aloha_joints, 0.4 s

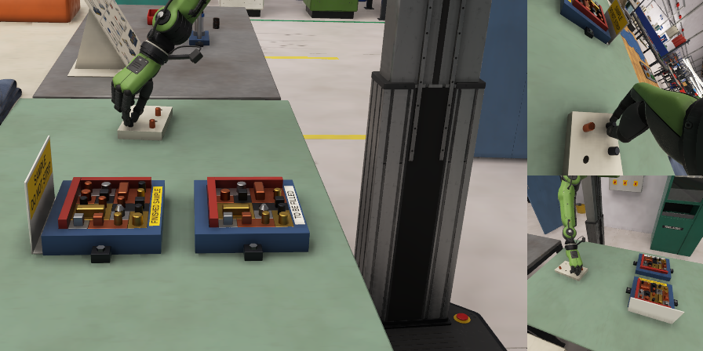R joints -44 57 44 4 83, 55 -740 40, -18 -17 -97, 71 -71 0, 1, tips 15 33 124, 17 55 126, 7 43 65, -10 41 58. Torso joints 933. Base. Camera 1587 -701 558, -91 16 -39, 15 99 4
[-0.764, 0.996, 0.764, 0.074, 1.446, 0.01, 0.015, 0.033, 0.124, 0.017, 0.055, 0.126, 0.007, 0.043, 0.065, -0.010, 0.041, 0.058, 0.933, 0.000, 0.000, 0.000]

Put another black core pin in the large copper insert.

[-0.867, 1.082, 0.706, 0.394, 1.351, 0.00, 0.017, 0.048, 0.120, 0.019, 0.040, 0.120, 0.007, 0.045, 0.063, -0.010, 0.042, 0.057, 0.933, 0.000, 0.000, 0.000]
